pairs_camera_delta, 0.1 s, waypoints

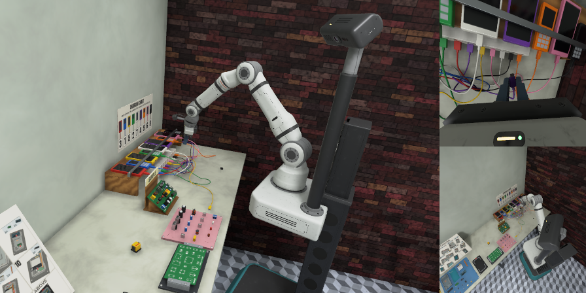R -196 -31 1654, -28 73 62, -6 -66 75, 14. Base. Camera 1549, 12 -92 -37

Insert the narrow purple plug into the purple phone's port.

position x=-14 y=+6 z=+2 rotation rx=+2.9 ry=+6.3 rz=+3.0 grip=-14 | base forward=+0 left=+0 turn_left=+0.0
